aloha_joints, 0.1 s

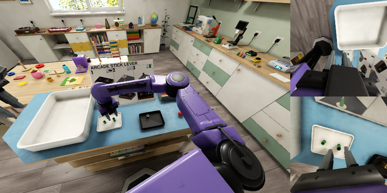R joints 96 16 82 88 -52 -102 -91, 492 7 64, 0 0 -100, 23 -97 0, 36. L joints 152 46 50 93 87 123 -126, 470 269 321, 0 0 -100, 88 -48 0, 25. Torso joints 660. Head -26 47. Camera 122 -35 575, 61 -30 -73, -44 -90 0
[2.658, 0.797, 0.870, 1.617, 1.515, 2.144, -2.206, 0.26, 1.678, 0.281, 1.439, 1.530, -0.912, -1.778, -1.585, 0.38, 0.660, -0.453, 0.820]

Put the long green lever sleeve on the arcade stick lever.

[2.658, 0.797, 0.869, 1.617, 1.515, 2.144, -2.206, 0.26, 1.666, 0.279, 1.435, 1.525, -0.927, -1.767, -1.592, 0.33, 0.660, -0.452, 0.819]
